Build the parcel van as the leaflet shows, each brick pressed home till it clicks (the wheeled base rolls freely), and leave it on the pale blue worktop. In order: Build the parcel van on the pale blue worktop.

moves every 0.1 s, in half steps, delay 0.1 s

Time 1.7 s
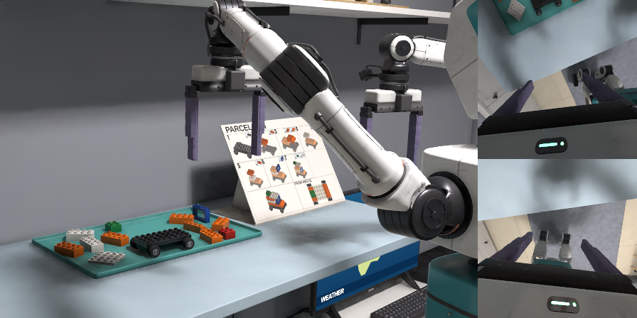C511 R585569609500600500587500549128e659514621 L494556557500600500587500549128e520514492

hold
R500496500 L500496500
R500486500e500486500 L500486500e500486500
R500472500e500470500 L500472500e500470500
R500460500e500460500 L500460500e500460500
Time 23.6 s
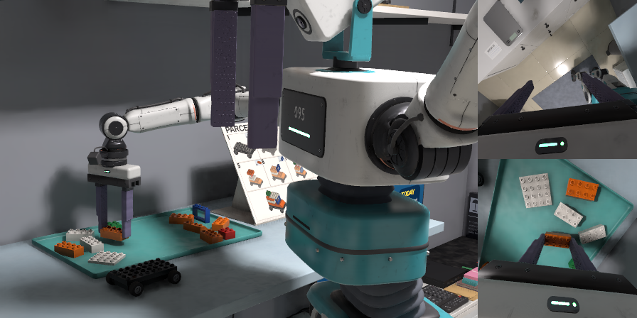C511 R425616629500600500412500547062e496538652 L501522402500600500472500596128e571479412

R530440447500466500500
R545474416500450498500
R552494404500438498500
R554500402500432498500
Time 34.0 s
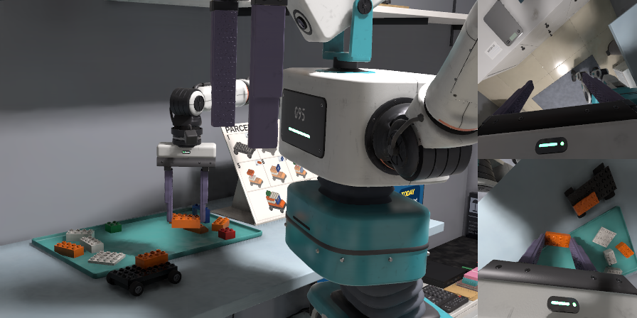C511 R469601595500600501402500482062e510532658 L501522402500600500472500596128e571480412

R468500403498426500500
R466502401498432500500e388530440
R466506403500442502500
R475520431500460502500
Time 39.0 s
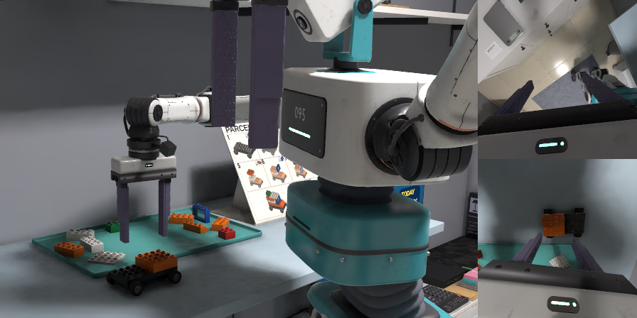C511 R445604580500600500411500454078e484541644 L501522402500600500472500596128e571480412

R395500570500580502500
R395500568502580502500
R393500568502580502500e471496475
R393504570502572502500
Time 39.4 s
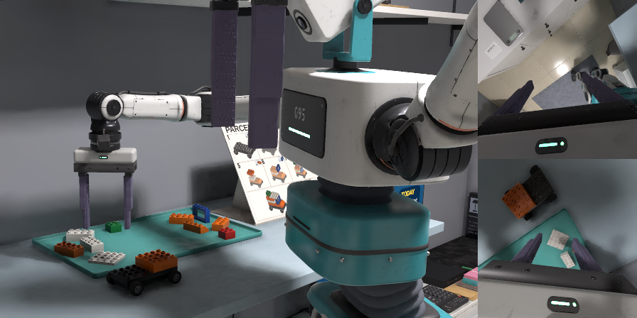C511 R422603595501600500401501512078e480541640 L501522402500600500472500596128e571480412

R395510568502562502500
R422526551502544502500
R457544528502522504500
R481538513502508504500
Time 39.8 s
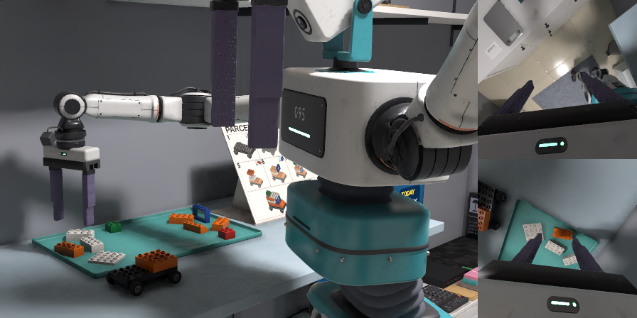C511 R403607607501600499414502550078e473543633 L501522402500600500472500596128e571480412

R494518504
R498504500502500502500
hold
hold
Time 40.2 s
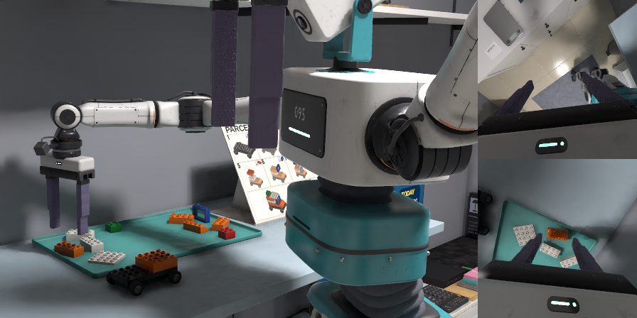C511 R402611608500600500414500552078e473544633 L501522402500600500472500596128e571480412

R498522498
R498544498
R498552498500498500500
R498546500
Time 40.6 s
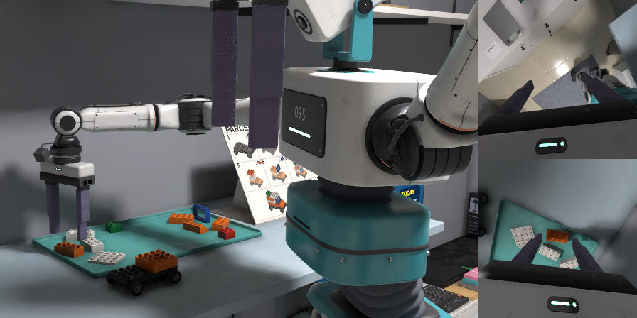C511 R402617607500600500414500552078e473547632 L501522402500600500472500596128e571480412

R500528500
hold
hold
R500500500500500500460
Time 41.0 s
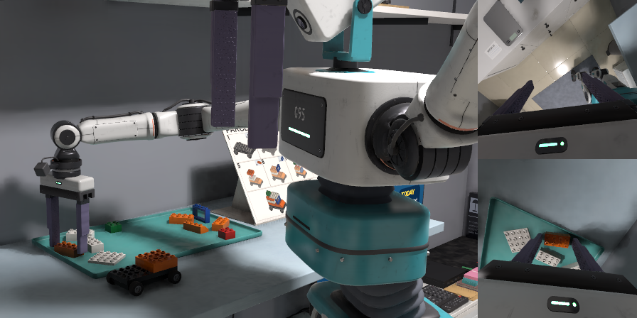C511 R402622607500600500414500551078e473548631 L501522402500600500472500596128e571480412

R500500500500500500460
R500500500500500500460
R500500500500500500460
R500500500500500500490
